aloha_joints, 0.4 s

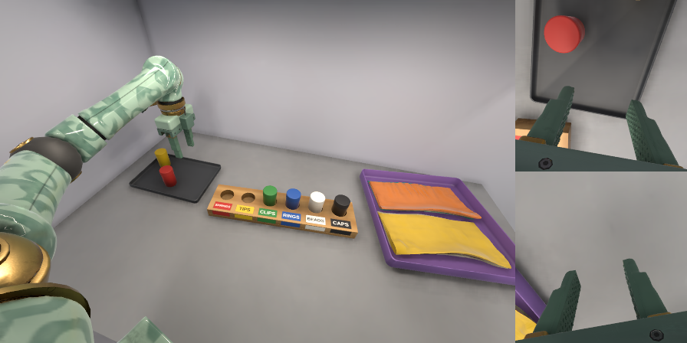R joints 129 58 -124 123 -110 88 -64, 433 -271 908, 1 -1 -100, -99 -14 -1, 45. L joints 65 65 -36 81 123 -137 -18, 507 510 922, 0 -1 -100, 97 24 0, 54. Torso joints 246. Base. Head 32 41. Camera 178 44 1288, 64 39 -66, 52 -85 0
[1.137, 1.127, -0.620, 1.419, 2.153, -2.383, -0.315, 0.49, 2.246, 1.015, -2.160, 2.144, -1.924, 1.539, -1.122, 0.40, 0.246, 0.000, 0.000, 0.000, 0.550, 0.722]

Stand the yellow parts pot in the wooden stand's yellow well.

[1.121, 1.110, -0.495, 1.195, 2.041, -2.406, -0.554, 0.49, 2.246, 1.015, -2.160, 2.144, -1.924, 1.539, -1.122, 0.40, 0.246, 0.000, 0.000, 0.000, 0.548, 0.723]
